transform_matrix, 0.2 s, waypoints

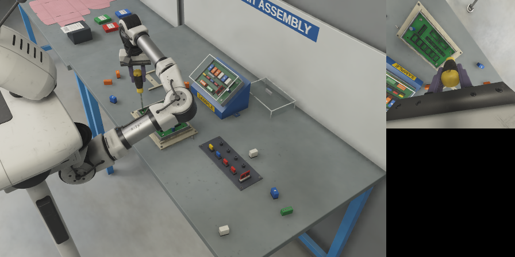R 596 276 193, 1 0 -100, -87 50 -1, 31. Base. Camera 111 -853 1044, 40 62 -68, 83 -55 -1
matrix: -0.496 -0.869 0.009 0.596 -0.869 0.496 0.001 0.276 -0.005 -0.007 -1.000 0.193; gripper: 0.031
base: 0.000 0.000 0.000

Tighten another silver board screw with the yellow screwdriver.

matrix: -0.749 -0.663 0.007 0.596 -0.663 0.749 -0.003 0.276 -0.003 -0.007 -1.000 0.191; gripper: 0.022
